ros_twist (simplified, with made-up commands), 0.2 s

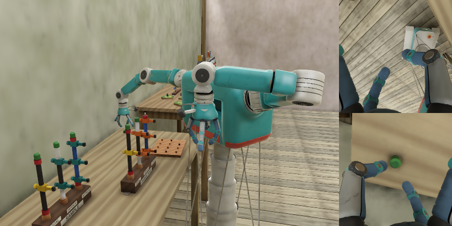R 194 -821 60, 0 0 -100, 96 28 0, 36, tips 0 -25 123, 96 0 109, 0 24 123, -96 0 108. L 388 360 367, 0 0 -100, 75 -66 0, 30, tips 0 22 123, 96 0 109, 0 -22 123, -96 0 108. Base. Camera 942 1108 728, -48 -83 -28, -86 50 -2

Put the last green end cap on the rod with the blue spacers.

right_twist: {linear: {x: 0.000, y: 0.001, z: -0.039}, angular: {x: 0.00, y: 0.00, z: 0.00}}
right_gripper: {position: 0.036}
right_thumb: {thumb_x: 0.000, thumb_y: 0.000, thumb_z: 0.000}
right_index: {index_x: 0.000, index_y: 0.000, index_z: 0.000}
right_middle: {middle_x: 0.000, middle_y: 0.000, middle_z: 0.000}
right_ring: {ring_x: 0.000, ring_y: 0.000, ring_z: 0.000}
left_twist: {linear: {x: 0.000, y: 0.000, z: 0.000}, angular: {x: 0.00, y: 0.00, z: 0.00}}
left_gripper: {position: 0.031}
left_thumb: {thumb_x: 0.000, thumb_y: 0.000, thumb_z: 0.000}
left_index: {index_x: 0.000, index_y: 0.000, index_z: 0.000}
left_middle: {middle_x: 0.000, middle_y: 0.000, middle_z: 0.000}
left_ring: {ring_x: 0.000, ring_y: 0.000, ring_z: 0.000}
cmd_vel: {linear: {x: 0.000, y: 0.000}, angular: {z: 0.00}}
